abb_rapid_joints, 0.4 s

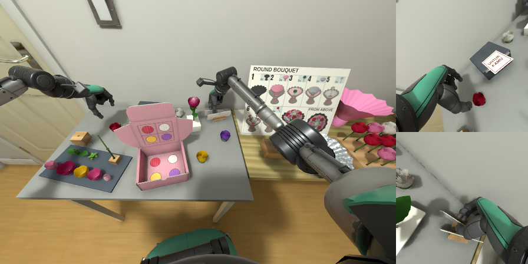R joints 65 24 -39 59 37 -77 22, 671 -240 40, -23 2 -97, 97 -8 -23, 16, tips 15 32 124, 24 62 126, 6 62 125, -10 40 66, -21 39 59. L joints 82 52 -72 83 76 -52 5, 652 240 129, 7 -3 -100, -91 42 -7, 40, tips 15 -9 125, 15 -84 125, 6 -44 74, -10 -40 66, -21 -39 60. Torso joints 220. Base. Camera 148 -19 488, 64 -18 -75, -23 -97 3
T_ROB_R: MoveAbsJ [64.6,24.2,-39.3,59.1,36.6,-77.2,21.9], vmax, fine, tool0;
T_ROB_R: g_MoveTo 15.5;
T_ROB_R: Set_thumb [14.9,31.7,124.2];
T_ROB_R: Set_index [23.6,62.4,125.7];
T_ROB_R: Set_middle [6.0,62.0,125.5];
T_ROB_R: Set_ring [-9.7,40.2,65.8];
T_ROB_R: Set_little [-21.4,39.0,59.4];
T_ROB_L: MoveAbsJ [81.8,52.3,-72.4,82.7,76.1,-51.5,5.0], vmax, fine, tool0;
T_ROB_L: g_MoveTo 39.7;
T_ROB_L: Set_thumb [15.3,-9.3,124.6];
T_ROB_L: Set_index [15.4,-84.2,125.3];
T_ROB_L: Set_middle [6.1,-43.8,74.4];
T_ROB_L: Set_ring [-9.6,-40.1,66.3];
T_ROB_L: Set_little [-20.8,-39.0,59.6];
Set_torso [220.5];
Set_base [0.0,0.0,0.0];

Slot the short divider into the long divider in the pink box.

T_ROB_R: MoveAbsJ [64.6,24.3,-39.3,59.2,36.6,-77.3,21.9], vmax, fine, tool0;
T_ROB_R: g_MoveTo 3.2;
T_ROB_R: Set_thumb [14.9,36.7,124.2];
T_ROB_R: Set_index [23.6,54.4,124.9];
T_ROB_R: Set_middle [6.0,55.1,124.6];
T_ROB_R: Set_ring [-9.7,40.2,65.7];
T_ROB_R: Set_little [-21.3,39.0,59.5];
T_ROB_L: g_MoveTo 39.8;
T_ROB_L: Set_thumb [15.4,-9.2,124.5];
T_ROB_L: Set_index [15.5,-84.4,125.3];
T_ROB_L: Set_middle [6.1,-43.8,74.5];
T_ROB_L: Set_ring [-9.7,-39.5,66.2];
T_ROB_L: Set_little [-20.6,-39.0,59.7];
Set_base [0.1,-0.1,0.0];
